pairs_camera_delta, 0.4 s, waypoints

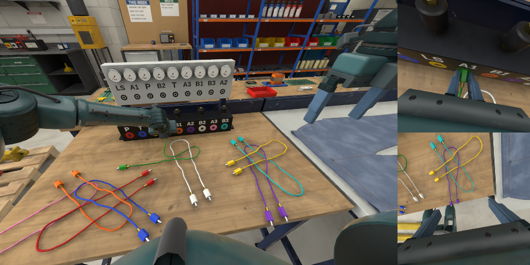R 308 -39 301, 0 77 63, 99 -9 11, 110. L -157 3 652, -8 23 97, 99 -10 10, 18. Base. Camera 456, 0 -78 -63

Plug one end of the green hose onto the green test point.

R: position x=+0 y=-1 z=+2 rotation rx=-0.2 ry=+0.0 rz=+0.0 | L: position x=-2 y=-7 z=+12 rotation rx=+1.0 ry=+0.2 rz=+0.2 grip=-18 | base forward=+0 left=+0 turn_left=+0.0
